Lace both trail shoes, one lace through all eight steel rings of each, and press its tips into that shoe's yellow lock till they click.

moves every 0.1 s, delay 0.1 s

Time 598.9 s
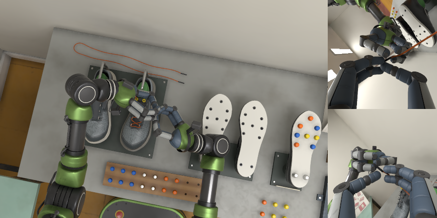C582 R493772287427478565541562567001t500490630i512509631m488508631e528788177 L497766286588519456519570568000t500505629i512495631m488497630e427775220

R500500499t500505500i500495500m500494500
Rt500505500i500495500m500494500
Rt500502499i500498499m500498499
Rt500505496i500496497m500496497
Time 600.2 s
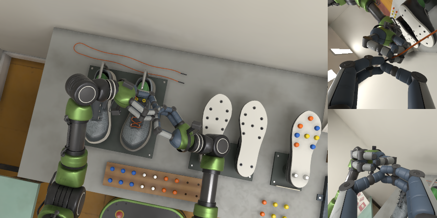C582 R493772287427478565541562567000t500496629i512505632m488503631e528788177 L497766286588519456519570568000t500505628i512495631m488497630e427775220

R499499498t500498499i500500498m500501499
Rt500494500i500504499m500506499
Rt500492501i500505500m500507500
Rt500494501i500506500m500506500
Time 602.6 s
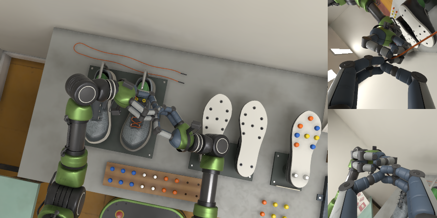C582 R493772287427478565541562567000t500496629i512505631m488504630e528788177 L497766286588519456519570568000t500505628i512495631m488497630e427775220

hold
hold
hold
hold
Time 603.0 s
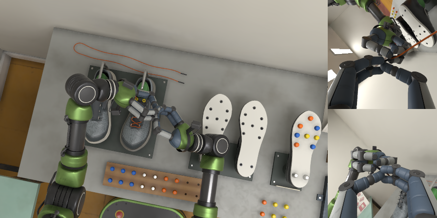C582 R493772287427478565541562567000t500496629i512505631m488504630e528788177 L497766286588519456519570568000t500505628i512495631m488497630e427775220

hold
hold
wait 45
Lt500501500i500501499m500499500
Lt500503501i500498499m500496500
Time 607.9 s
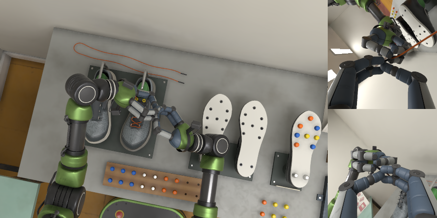C582 R493772287427478565541562567000t500496629i512505631m488504630e528788177 L497766286588519456519570568000t500505628i512495631m488497630e427775220

Lt500505501i500496499m500494500
Lt500505501i500495499
Lt500505501i500496500
Lt500505501
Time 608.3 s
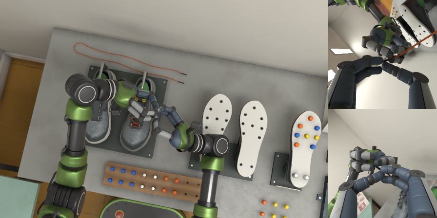C582 R493772287427478565541562567000t500496629i512505631m488504630e528788177 L497766286588519456519570568000t500508629i512491630m488492630e427775220

Li500499500m500499500
hold
Li500501500
R500498498 L498500499
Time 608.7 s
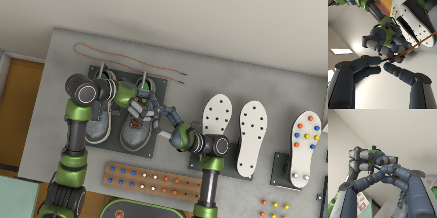C582 R493772287427478565541562567000t500496629i512505632m488504630e528788177 L497766286588519456519570569003t500511629i512490630m488491631e427775220

R505501495502502497500 L489499504499500500500t500502502
R509505491505506493500 L479498509497498499500
R510509492509512486500 L471500513490493498500t500500501
R506512495513517480500 L469503513483488496500t500498499
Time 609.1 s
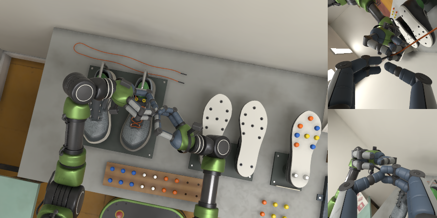C582 R495773286429479567547557567000t500496629i512505631m488504630e528789174 L493766288589517457519572567005t500513630i512491631m488491631e425775221

R504512498515520475500 L471507512477484495500
R503512500516521474500 L473509510474483494500
R502513501517520473500 L475510509473482494500
R502513501518519473500 L477511508473483494500
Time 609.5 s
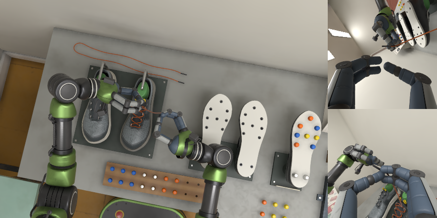C582 R497778286441484579574529561000t500496629i512505631m488504630e527791166 L483768293596502471513586549003t500511629i512491630m488491631e419778217

R502513502519517472500 L479512507473483495500
R501513502519515471500 L479513505473483495500
R501512503520512470500 L480513502473484495500
R500513502520511470500 L481515500473484495500
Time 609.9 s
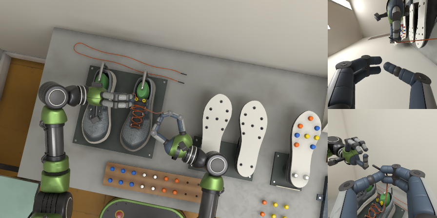C582 R498782287452483586588488546000t500496629i512505631m488504630e526792161 L476772296599489493512597521003t500511629i512491630m488491631e416782211

R501513503520509469500 L483516498472485495500
R500512503519509469500 L484518496472485495500
R501512504519507468500 L486519493472486495500
R500512504519507468500 L487521490471487495500
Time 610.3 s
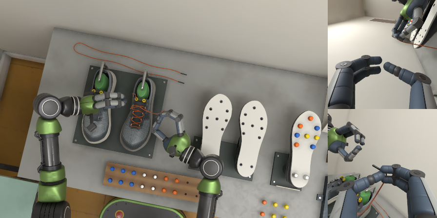C582 R498787288455478586580448529000t500496629i512505631m488504630e525792159 L470778296597484516517598491003t500511629i512491630m488491631e414786202

R500512504519506468500 L488522487471488495500
R500512503518505468500 L489523486471488495500
R500512503518505468500 L490523485471488494500
R500512504518504468500 L490524485471488494500
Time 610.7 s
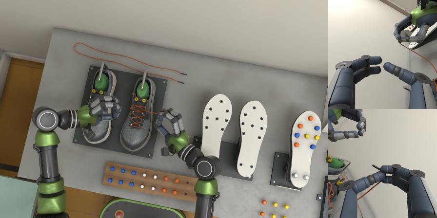C582 R498791290451476584555417508000t500496629i512505631m488504630e525793158 L465785293592487536527588462003t500511629i512491630m488491631e413790192

R500511504518504468500 L490524484470489494500
R500511504518504467500 L490523485470489495500
R500511504518505467500 L490523485470489495500
R499512505519505467500 L490523485471488495500
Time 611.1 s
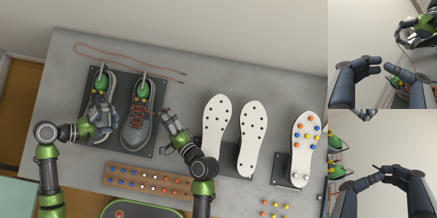C582 R498795292446477581520403485000t500496629i512505631m488504630e524793157 L462794288586496552540568438003t500511629i512491630m488491631e413792183

R498513506519504468500 L490523485471488495500
R497514508518504468500 L490523485471488495500
R495515512518504468500 L490524486470489495500
R491517518518505469500 L491524487470489494500
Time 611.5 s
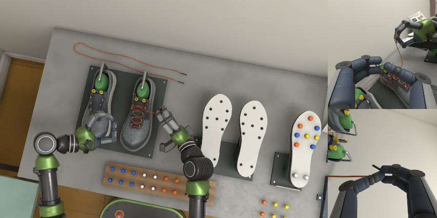C582 R497800294441480578482409463000t500496629i512505631m488504630e524793158 L458802283578511562554541426003t500511629i512491630m488491631e414793175

R483521528514504475500 L494525490470488494500
R475525536509503483500 L499527494472488495500
R471528530505501491500 L510528505477490496500
R471529517 L521527516483494497500
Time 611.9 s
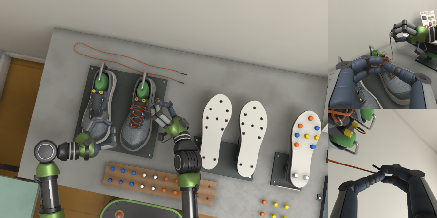C582 R490808304439483578457425450000t500496629i512505631m488504630e521791168 L456812281570528566566510426003t500511629i512491630m488491631e414793171

R476527502 L526521522490497498500
R482521494 L524514520
R490513493 L516507512499499500500
L508502506
